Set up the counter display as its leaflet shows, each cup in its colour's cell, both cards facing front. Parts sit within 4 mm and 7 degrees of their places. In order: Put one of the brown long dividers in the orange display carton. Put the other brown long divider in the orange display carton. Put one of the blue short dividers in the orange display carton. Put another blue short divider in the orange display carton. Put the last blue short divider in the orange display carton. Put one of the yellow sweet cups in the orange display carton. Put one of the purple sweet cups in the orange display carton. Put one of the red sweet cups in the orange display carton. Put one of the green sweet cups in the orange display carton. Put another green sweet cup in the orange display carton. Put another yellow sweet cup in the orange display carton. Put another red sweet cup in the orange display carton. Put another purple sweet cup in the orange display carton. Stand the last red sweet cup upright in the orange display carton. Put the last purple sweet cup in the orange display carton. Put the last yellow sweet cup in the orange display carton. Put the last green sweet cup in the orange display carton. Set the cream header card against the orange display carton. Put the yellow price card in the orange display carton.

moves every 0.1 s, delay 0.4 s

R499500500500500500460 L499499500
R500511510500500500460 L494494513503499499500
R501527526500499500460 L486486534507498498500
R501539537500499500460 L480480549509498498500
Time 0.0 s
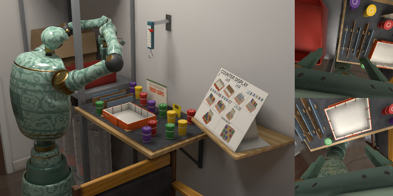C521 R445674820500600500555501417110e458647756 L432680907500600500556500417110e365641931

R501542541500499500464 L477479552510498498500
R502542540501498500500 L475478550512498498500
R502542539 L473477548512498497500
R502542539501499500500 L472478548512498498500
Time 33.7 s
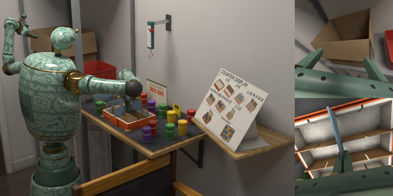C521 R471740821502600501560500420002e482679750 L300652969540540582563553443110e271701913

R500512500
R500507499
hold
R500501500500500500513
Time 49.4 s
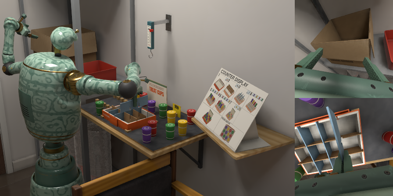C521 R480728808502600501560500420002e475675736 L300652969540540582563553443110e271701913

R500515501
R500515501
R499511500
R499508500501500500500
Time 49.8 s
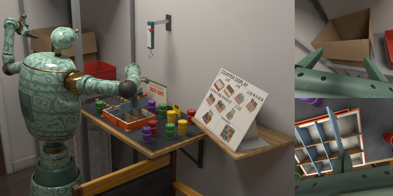C521 R480728808502600501560499420002e475675736 L300652969540540582563553443110e271701913

R500507500
R500507500
R500507500
R500506499
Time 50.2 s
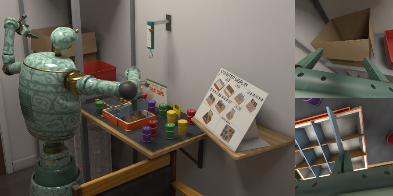C521 R480734808502600501560499420002e475677736 L300652969540540582563553443110e271701913

R500505499
hold
R499501499
R499502499
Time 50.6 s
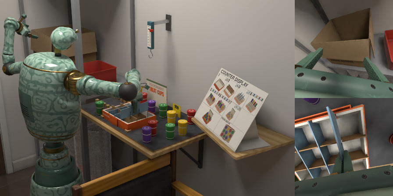C521 R480737808502600501560500420002e475678736 L300652969540540582563553443110e271701913

R499504499
hold
hold
R499501500
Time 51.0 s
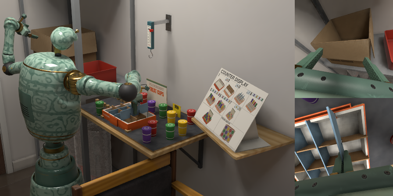C521 R480739808502600502560500420002e475679736 L300652969540540582563553443110e271701913

hold
R499502499
R500509499499500501500
R500517499499500502500
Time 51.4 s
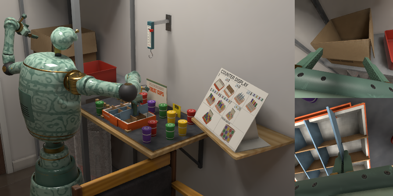C521 R480740808502600502560500420002e475679736 L300652969540540582563553443110e271701913

R499520500
R499519500
R499513499500500500500
R499507499
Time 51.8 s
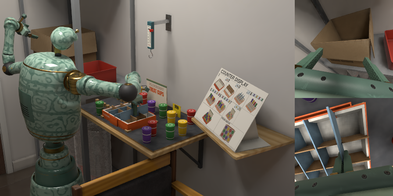C521 R481742808501600500560500420002e476680737 L300652969540540582563553443110e271701913

hold
R499501499500500500513
hold
R500500500
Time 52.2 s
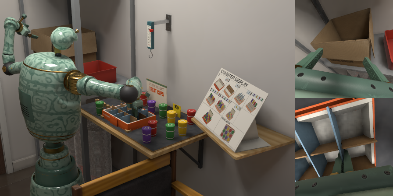C521 R481749808500600500560500420002e476682737 L300652969540540582563553443110e271701913

hold
R500497500
R500483500
R500469500
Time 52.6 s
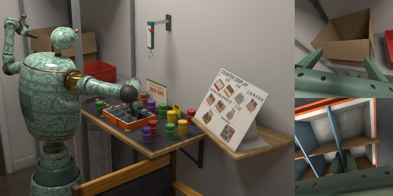C521 R480749808500600500560500420015e476682737 L300652969540540582563553443110e271701913

R500461502
R500462507
R502472524501500498500
R502483542502500497540
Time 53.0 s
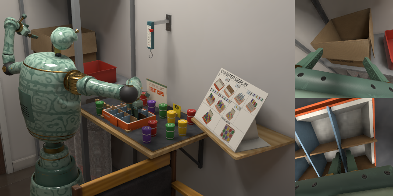C521 R480745808500600500560500420015e476680737 L300652969540540582563553443110e271701913

R502492554503500496540
R502497557504500495536
R502499557504500495500
R502499558504500495500
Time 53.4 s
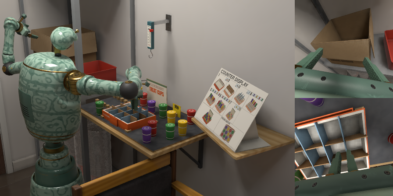C521 R481731815502600502560500420021e480675745 L300652969540540582563553444110e271701913

R502498559504500495500
R502498559504500495500
R502498558505500495500
R502499558505499495500
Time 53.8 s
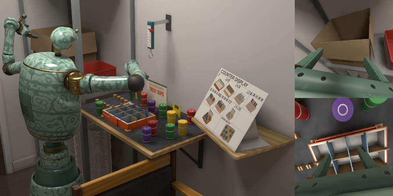C521 R482730839508599506560499420072e486674767 L300652969540540582563553444110e271701913

R502499558505499495500
R503499558504500495500
R503498558504500495500
R502498558505500495500
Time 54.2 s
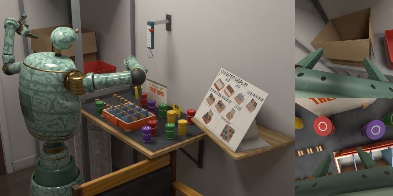C521 R483729863515598511560500420072e485674790 L300652969540540582563553444110e271701913

R502498558505500495500
R502498556505500494500
R502498542
R502499525502500497500
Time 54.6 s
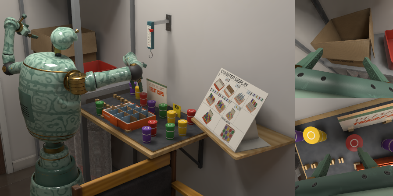C521 R484728888521597515560500420072e478674811 L300652969540540582563553444110e271701913

R502499510
hold
R501500500
hold
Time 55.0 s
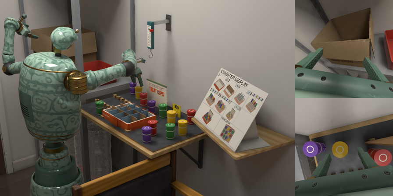C521 R485727908526595519560500420072e467675827 L300652969540540582563553443110e271701913

R501502500
R501513500
R502524500
R501524500
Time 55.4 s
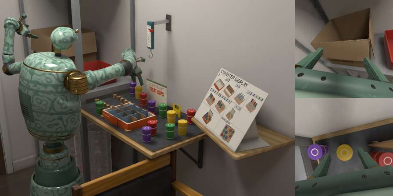C521 R485728910527594520560500420072e467675827 L300652969540540582563553443110e271701913

R501517500501499500500
R500509500
hold
hold
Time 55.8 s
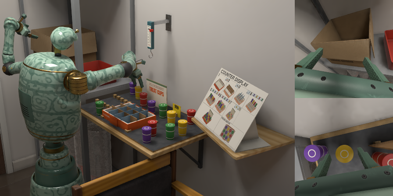C521 R486734910527594520560500420072e467680828 L300652969540540582563553443110e271701913

R500500499500500500475
R500500499
hold
hold
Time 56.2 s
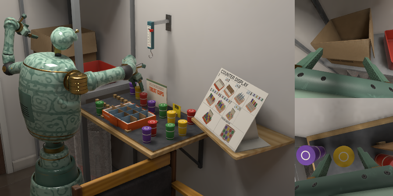C521 R486738910527594521561500420072e467681827 L300652969540540582563553443110e271701913

R499497499
R498483497500501500494
R496469492500503500500
R489469477500508500500
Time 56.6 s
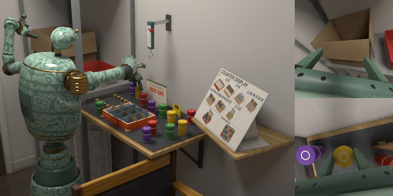C521 R486738910527594521561500420051e467681827 L300652969540540582563553443110e271701913

R482477461499512500500e519483472
R478485451499515500500
R477489447499517501500
R480490444499517501500
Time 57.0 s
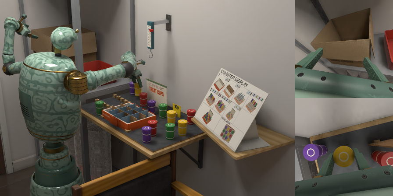C521 R484728906529594520556500417051e470674823 L300652969540540582563553443110e271701913

R485491443499518501500
R492490441499518501500
R499490440499518501500
R507490441499518500500e511496457
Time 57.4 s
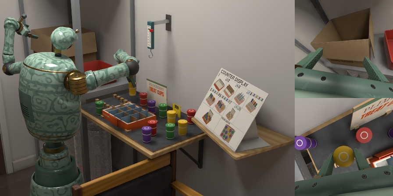C521 R474723884533594513536500407051e478668809 L300652969540540582563553443110e271701913

R513491442499518500500e509498454
R516491442499518500500
R516492446499516500500
R512500460499512500500
